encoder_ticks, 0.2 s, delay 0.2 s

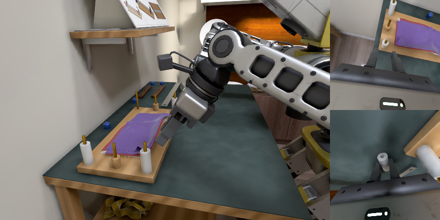R joints 112 9 -110 100 91 -91 140, 432 -55 18, 27 -35 -89, 80 60 0, 21. L joints 105 87 -82 122 -97 80 35, 430 372 125, 57 0 -82, 0 -100 0, 36. Torso joints 254. Base. Camera 335 738 342, 23 -89 -39, -97 -23 -3
3319,2156,797,3191,3087,1012,3641,21,3242,3042,1113,3434,940,2959,2449,36,254,0,0,2048

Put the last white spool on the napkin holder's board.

3334,2168,810,3201,3100,998,3634,0,3241,3042,1113,3434,940,2958,2449,36,254,0,0,2048
